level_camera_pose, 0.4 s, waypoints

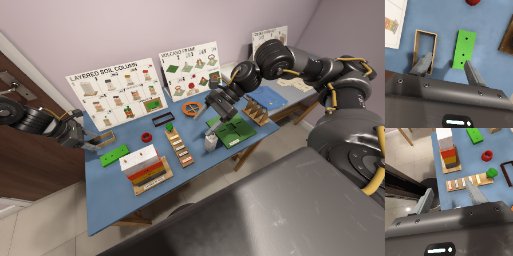R 38 366 301, -62 71 -34, -48 -1 88, 74. L -441 497 309, 31 93 20, 56 -1 -83, 74. Base. Head -25 52. Camera 593, 0 79 62, 100 0 0
R510592325438571466452499588074 L390624327531593520556499417074 B500500500 E500500

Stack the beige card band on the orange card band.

L378631339528594520558500419074
